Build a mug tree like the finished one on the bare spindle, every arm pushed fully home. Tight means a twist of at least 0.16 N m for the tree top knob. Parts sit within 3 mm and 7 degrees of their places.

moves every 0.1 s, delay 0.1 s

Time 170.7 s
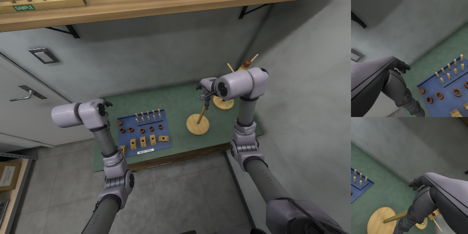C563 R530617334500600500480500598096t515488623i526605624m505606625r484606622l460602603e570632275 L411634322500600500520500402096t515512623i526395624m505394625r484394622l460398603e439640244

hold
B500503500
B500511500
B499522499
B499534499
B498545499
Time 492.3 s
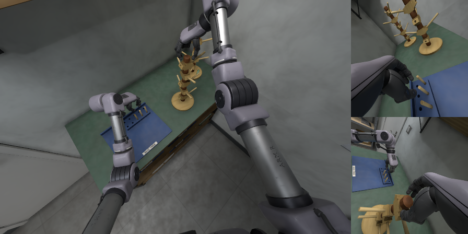C563 R514595373500600500401500511043t516518624i523576625m505576625r489541564l473538558e543572298 L441654339504600506447507416022t515472625i522435625m505435625r489460566l473462559e449635247

hold
hold
L502510499
R500500500500502500500 L504520499
R500500500500514500500 L505525499
R500501500500527500500 L504522500
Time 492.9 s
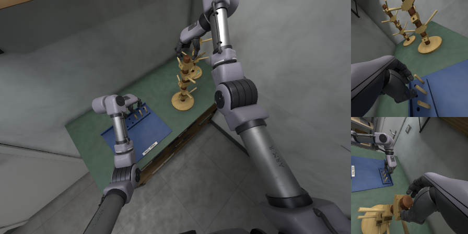C563 R514595373500600500401500512043t516518624i523576625m505576625r489540566l473538559e543572298 L441657339504600506447507416022t515472625i522435625m505435625r489460566l473462559e450636245

R499501499500535500500 L503520500t500498500m500501500
R499500500500543500500 L502521500t500495500i500503500m500504500
R500500501500551500500 L501521501t500494500i500504500m500505500
R499500500500556500500 L500514501t500495500m500505500
R499500500500558500500 L500506500t500495500i500504500m500505500
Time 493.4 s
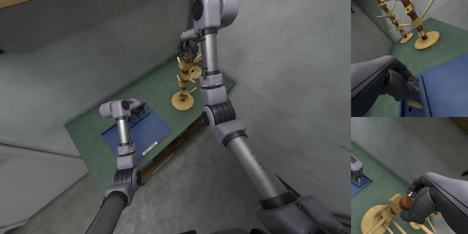C563 R514595373500600500436500577043t516518624i523576625m505576625r489540566l473538559e537593293 L443669339504600506446507416014t515467625i522438625m505439625r489460566l473462559e451638243

R499500501500559500500 Lt500495500i500504500m500505500
R500500501500558499500 Lt500495500i500504500m500505500
R499500501500557498500 Lt500495500i500504500m500505500
R499499501499557498500 Lt500499500i500505500m500505500
R499499501500539499500 Lt501496498i500501499m500501499
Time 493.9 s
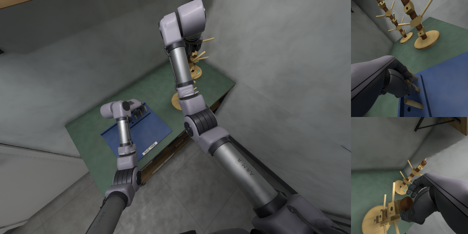C563 R514595373499600500533500594043t516518624i523576625m505576625r489540566l473538559e521595286 L443670339504600506447507416004t515462625i521442626m505445626r489460566l473462559e451638243

R500499500501517499500 Lt501489496i500503498m500503497r500500498l500500498
R501501499500504499500 Lt502482493i500505497m500505496r500500497
Lt502482493i499508497m500507496l500500497
Lt502485494i499510497r500500497
Lr500500497l500500498
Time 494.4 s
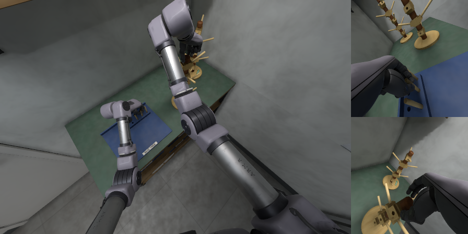C563 R514595373500600500556500583043t516518624i523576625m505576625r489540566l473538559e518589286 L443670339504600506447507416000t515458623i521441625m505447624r489460563l473462557e451638243

Li499512496m500503499l500500498
Lm500501500r500500497l500500498
Rt499501500
R500500499t499504500i500496500m500496500 L500492500r500499497l500499498
R500500498t500505500 L500483500
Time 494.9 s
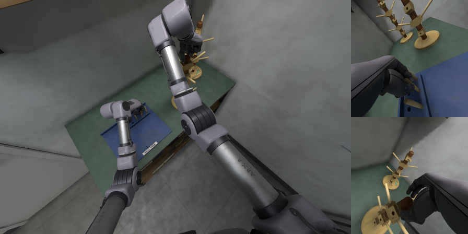C563 R514595373500600500556500583042t515518624i523576625m505575625r489540566l473538559e518589286 L443670339504600506447507416000t515458623i521441626m505449623r489460559l473462554e451638243

R500500498i500496500m500496500 L500475501
Rt500504500i500496500m500496500 L501473500500501499500r500499499l500499498
Ri500496500m500496500 L506473498501500494500
Rt500503500i500496500m500496500 L512478495501498489500
Rt500499500i500496500m500496500 L518483495502498484500i499512495r500499499l500499499
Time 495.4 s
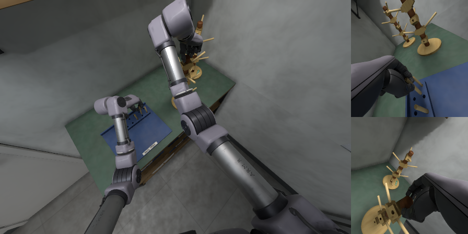C563 R514595372500600500555500583031t515523624i522569625m505569625r489540566l473538559e518590286 L444657339509599507447511416000t515458623i521441626m505449623r488458557l472461552e451637245

Rt500498500i500496500m500496500 L522487499503498481500
Ri500501500m500496500 L523492505505498481500
Rt500503500i500499500m500499500 L525496510506498481500
R500502499t501516497i499493498m500495498r500500498l500500498 L525500513506497481500
R499504499t502527492i499487496m500489495r500500497 L525501516506497480500
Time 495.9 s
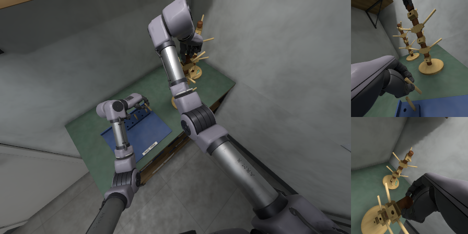C563 R514595373500600500555500583029t515522624i522568625m505566625r489540566l473538559e518590286 L456652340535593513455529415000t515458623i521441625m505449623r488457556l472460551e450639241

R499506498t502521494i499490497m500491496l500500497 L524503517506497481500
R499508498t503523493i499488497m500489496r500500497 L525505518506497481500i499513495m500500501
R499509498t503525492i499487496m500488495r500500497l500500498 L526508520506497481500
R499510498t504527490i499485495m500487494l500500498 L527510521506498481500
Rr500500497l500500498 L527510519505498481500
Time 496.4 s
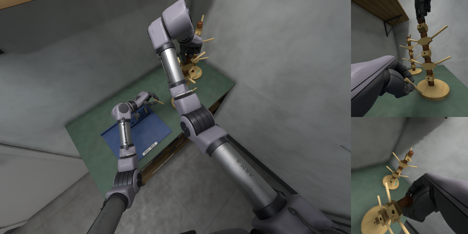C563 R514595372500600501556499583024t514526624i522567625m505565624r489540561l473538556e518591285 L471654351566571525475552418000t515458623i521441625m505449624r488457556l472460551e451639241

Rm500487495l500500498 L528510518505498481500
Rr500501497l500501498 L527511516504497484500
L524511515503496486500
Rt504527491r500501498l500501498 L519510510502497491500
L512507505
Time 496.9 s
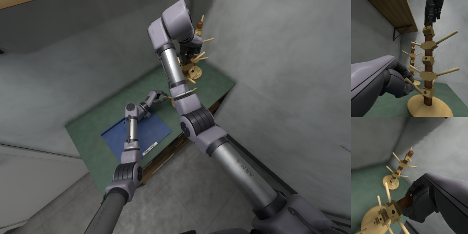C563 R514596372500600501556499583024t514526623i522566625m505565624r488541557l473539553e518592285 L486658360582547533496561421000t515458623i521441625m505449624r488457556l472460551e452635247

L506503501
Rr500501499l500501499 Lt501487495
L500501499
hold
hold
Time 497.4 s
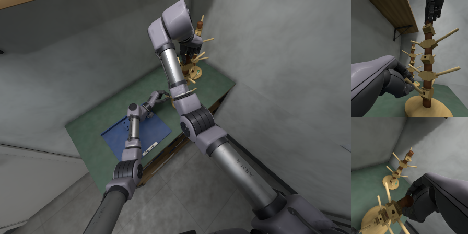C563 R514596372500600501556499583024t514526623i522566625m505565624r488542556l472540551e518591285 L488659361582546533497562422000t514458623i521442625m505449624r488457556l472460551e453633249

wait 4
L500501497
Lt503488496i499514495
hold
hold
hold
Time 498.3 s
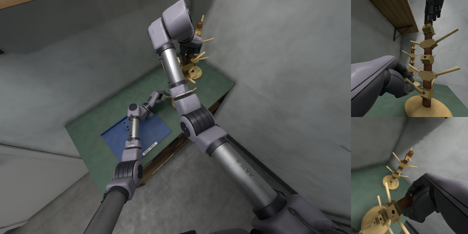C563 R514596372500600501556499583024t514526623i522566625m505565624r488542556l472540551e518591285 L488659361582546534497562422000t515459624i521442625m505449624r488457556l472460551e453633249

L505506500498496496500
L510511501496492493500
L512511501497494494500
L509506502t502487495m500498501
L504502503
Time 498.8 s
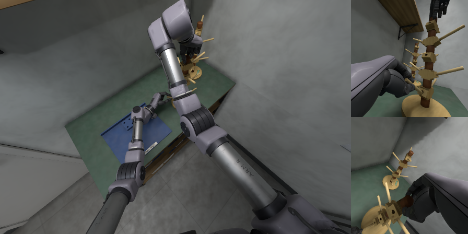C563 R514596372500600501556499583024t514526623i522566625m505565624r488542556l472540551e518591285 L491662362583542538507559420000t515459624i521442625m505449624r488457556l472460551e455634248

L502501501
L501501500
L501500500
L501500500500499500500
L501502498501498499500
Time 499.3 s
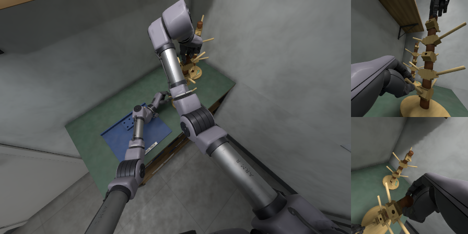C563 R514596372500600501556499583024t514526623i522566625m505565624r488542556l472540551e518591285 L493662363583542538507559420000t515458624i521442625m505449624r488457556l472460551e455632250

L502505495504496496500
L502508493506494494500
L502508493505493495500
L502506494504495496500
L502503496
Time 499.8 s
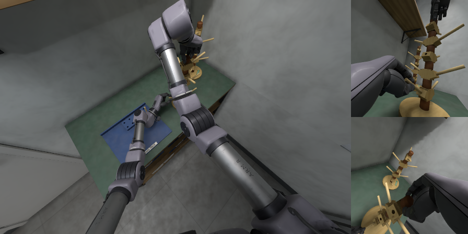C563 R514596372500600501556499583024t514526623i522566625m505565624r488542556l472540551e518591285 L494664362582534547517564425000t515458624i521442625m505449624r488457556l472460551e455634247

L500502498501499499500
Rt505527491m500488496r500501500
hold
hold
hold
L502502499
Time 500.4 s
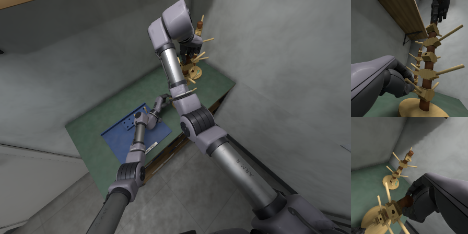C563 R514596372500600501556499583024t515526623i522566625m505565624r488543556l472540551e518591285 L494665362581531550520565427000t515458624i521442625m505449624r488457556l472460551e455634247

L503502500
L505502501
L505502502
L504503501i499512495
L503503499
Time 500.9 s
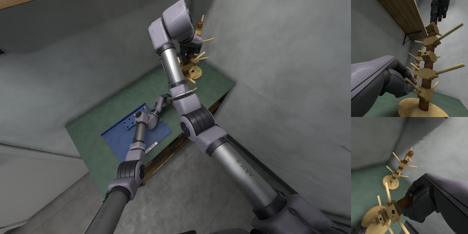C563 R514596372500600501556499583024t515526623i522566625m505565624r488543556l472540551e518592285 L495665362581531550520565427000t514458623i521442625m505447625r488457556l472460551e455632249

hold
L502501498t502489496m500501499
hold
L501501499
hold
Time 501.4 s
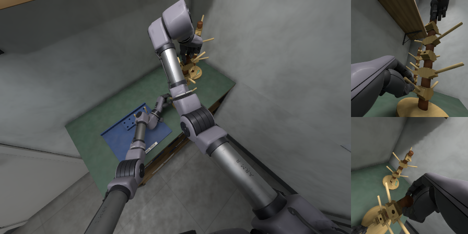C563 R514596372500600501556499583024t515526623i522566625m505565624r488543556l472540551e518592285 L496666362581531550520565427000t514458623i521442625m505447625r488457556l472460551e455632250

hold
hold
R499510498 L498500498
R499511498 L496499497500501501500
L499500498
R498512498 L501501500
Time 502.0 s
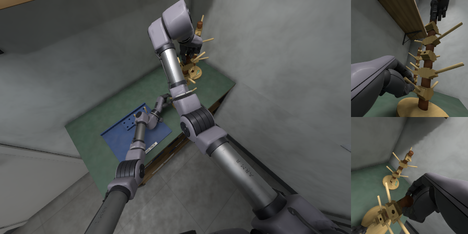C563 R514596372500600501556499583024t515526623i522566624m505565624r488543556l472540551e518592285 L496666362581531549519565427000t514458623i521442625m505447625r488457556l472460551e455632249

L502502501
Rt503528490i499486496m500488495 L502503500
L502503498
L502503497
L503502497
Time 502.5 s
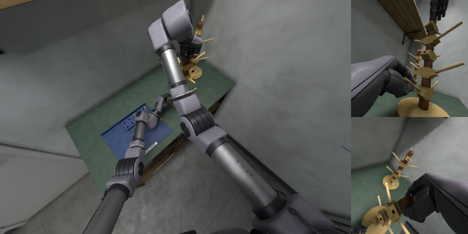C563 R514596372500600501556499583024t514526623i522566625m505565624r488543556l472540551e518592285 L496666363581531549519565427000t514458623i521442625m505447624r488457556l472460551e454631251

L503501497
hold
L503501499
hold
L502502499
